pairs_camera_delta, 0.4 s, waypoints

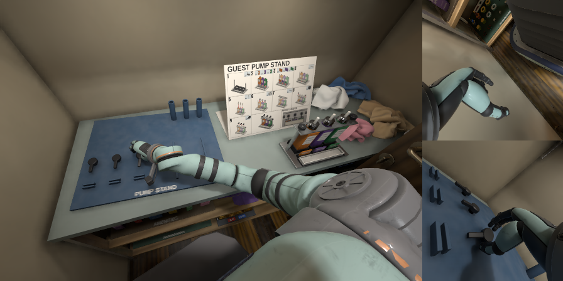R -263 53 630, -39 33 86, -72 -69 -6, 37, tips 13 15 104, 20 64 105, 6 65 105. L -314 741 492, 1 95 32, 43 29 -85, 39, tips 13 -4 104, 12 -75 105, 6 -36 62. Base. Head -31 46. Camera 1390, 5 -63 -77

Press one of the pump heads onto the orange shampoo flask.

R: position x=+0 y=+0 z=+0 grip=-9 thumb thumb_x=+0 thumb_y=+4 thumb_z=+0 index index_x=+0 index_y=-5 index_z=+0 middle middle_x=+0 middle_y=-4 middle_z=+0 | L: position x=+0 y=+0 z=+0 rotation rx=+0.0 ry=+0.0 rz=+0.0 grip=+1 thumb thumb_x=+0 thumb_y=+0 thumb_z=+0 index index_x=+0 index_y=+0 index_z=+0 middle middle_x=+0 middle_y=+0 middle_z=+0 | base forward=+0 left=+0 turn_left=+0.0
